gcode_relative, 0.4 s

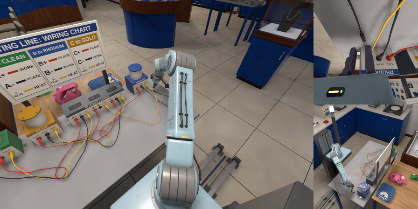R 615 -375 68, 25 9 -96, -35 94 0, 22. Base. Camera 1 132 713, 52 -45 -73, -65 -76 0

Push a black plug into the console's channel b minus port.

G91 G1 X0.1 Y-0.4 Z-1.6
